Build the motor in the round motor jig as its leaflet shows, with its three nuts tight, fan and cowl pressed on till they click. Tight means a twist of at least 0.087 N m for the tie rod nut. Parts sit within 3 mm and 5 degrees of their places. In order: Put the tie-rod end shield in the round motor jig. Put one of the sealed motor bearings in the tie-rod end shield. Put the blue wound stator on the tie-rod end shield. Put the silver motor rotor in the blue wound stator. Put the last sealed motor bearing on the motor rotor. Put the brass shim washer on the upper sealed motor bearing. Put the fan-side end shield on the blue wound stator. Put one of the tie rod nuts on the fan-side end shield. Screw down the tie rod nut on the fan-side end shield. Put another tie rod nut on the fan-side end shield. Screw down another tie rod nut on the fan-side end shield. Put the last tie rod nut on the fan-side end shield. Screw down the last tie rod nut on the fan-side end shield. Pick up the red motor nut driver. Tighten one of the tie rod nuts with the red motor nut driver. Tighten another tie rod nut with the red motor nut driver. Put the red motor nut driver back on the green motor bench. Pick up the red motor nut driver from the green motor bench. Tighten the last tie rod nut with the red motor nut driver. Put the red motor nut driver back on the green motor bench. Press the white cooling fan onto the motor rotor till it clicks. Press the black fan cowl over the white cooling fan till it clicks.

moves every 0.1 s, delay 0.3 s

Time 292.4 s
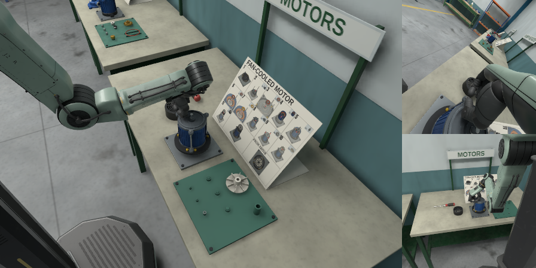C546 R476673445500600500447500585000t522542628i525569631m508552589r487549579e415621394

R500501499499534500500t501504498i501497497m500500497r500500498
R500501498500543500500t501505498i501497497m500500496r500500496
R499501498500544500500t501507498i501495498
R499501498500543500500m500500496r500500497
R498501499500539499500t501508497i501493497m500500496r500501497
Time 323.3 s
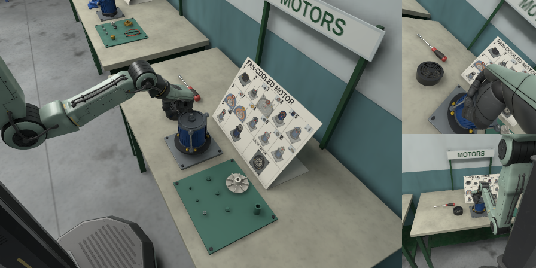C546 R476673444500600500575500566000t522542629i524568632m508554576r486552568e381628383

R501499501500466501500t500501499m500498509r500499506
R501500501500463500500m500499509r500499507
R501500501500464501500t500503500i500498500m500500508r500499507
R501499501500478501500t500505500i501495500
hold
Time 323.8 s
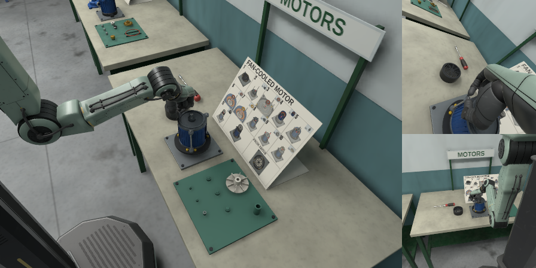C546 R476673444501600499523500597001t522541629i524571631m508552583r487550574e395627387

R499500500500501501500t500501500i501495500
R499500500500506501500t500499500i500495500
R499500500500519500500t501503498i500496498m500500499r500500499
R499501499500532500500t501508495i501493495m500500496r500500496
R499501498500536500500t502513493i502491493
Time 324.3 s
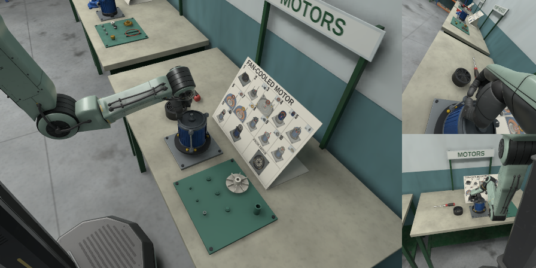C546 R476673444500600500498500600000t522544629i525567632m508552590r487549580e400626389

R499500498500535499500m500500496r500500496
R498500499500533499500i502489494m500500496r500500497
R498500499500531499500m500500496r500500497
R499500500500530500500m500500496r500500497
R499500500500527500500t501509496i502491495m500500498
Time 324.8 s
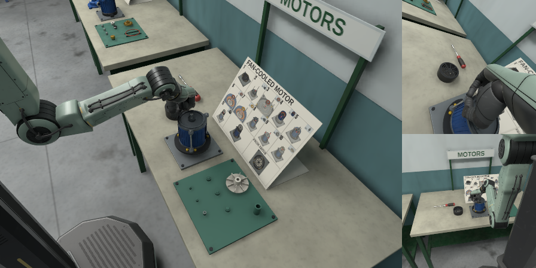C546 R476673444500600500553500585000t522544629i525567631m508552585r487549575e384628384

R499500500500516499500t500503499i500497499m500500501r500500501
R499500501500504499500t500499500i500501500m500500502
R499500501500498500500m500500502
R500500500500496500500i500502500
R500500500500487500500t500498500
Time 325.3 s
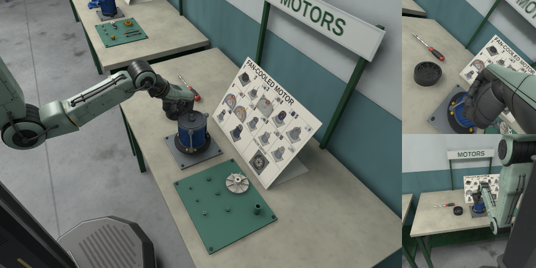C546 R476673443500600500583500555000t522544629i524567631m508552582r487549573e379628382

R500500501500477500500i499503500m500500503r500500503
R501500501500472500500r500500504
R502500501500469500500r500500504
R501500501500467501500m500500503r500500503
R501499501500466501500i500500499
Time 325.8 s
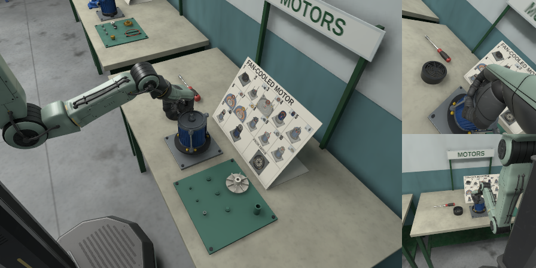C546 R476673444500600500567500575000t522542629i524570631m508552585r487549576e383628384

R501499501500463501500m500500503
R500499501500465501500t500503500i500497500
R500500501500480501500t500505500i500495500
R500500500t500505500
R499500500500501501500t501500500i501494500
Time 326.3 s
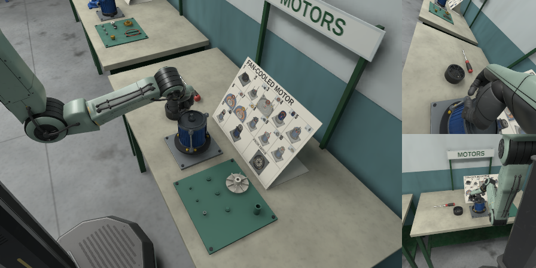C546 R476673444500600500507500600001t522542629i524571631m508552589r487549579e399626389

R499500500500506500500t501501498i501498498
R500501500500520500500t501504497i501495497m500500498r500500498
R500501498500534500500t501506497m500500496r500500496
R499500498500537500500t501508497i501494497
R498500499500535499500m500500496r500500497
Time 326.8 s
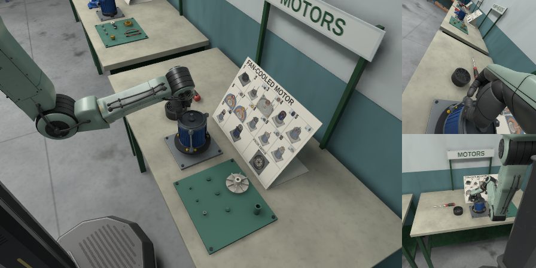C546 R476673444500600500504500600000t522543629i525567631m508552589r487549579e397627388

R498500499500533499500t501508496i502492496m500500496r500500497
R498500499500531500500m500500496r500500497
R498500500500529500500
R498500500500526499500t501510495i501491495m500501497r500501497
R499500500500516499500
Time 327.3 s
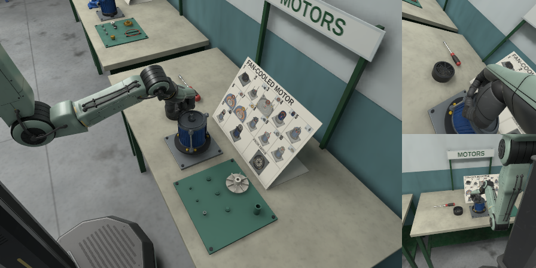C546 R476673443499600500564501577000t522544629i525567631m508552583r487549574e382628384

Rt501511495i501489494m500501497r500501498
Rr500501498
Rt502512494i502488493m500500498
hold
Rm500500498r500501498
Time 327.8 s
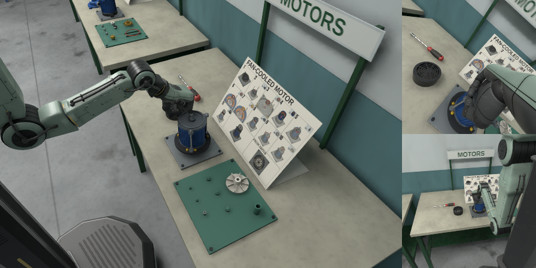C546 R476673443500600500584500555000t522544629i524567631m508554579r487550570e379628382

hold
hold
R500500501500499500500t501506497i501494497
R499500501500498500500t499500500i500499500m500500501r500499501
R499500501500498500500t500499500i500501500
R500500501500496500500
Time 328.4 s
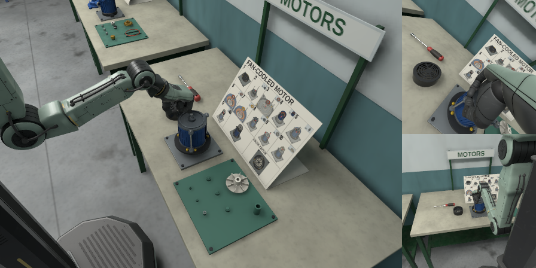C546 R476673443500600500583500555000t522544629i524567631m508554576r487552567e379628382

R500500500500487500500t501498500i500502500
R500500500500477500500t500498500
R501500500500472500500t500498500i499503500m500499504r500499504
R502500501500469500500m500499505r500499505
R501500501500467500500i500502499m500500507r500499506
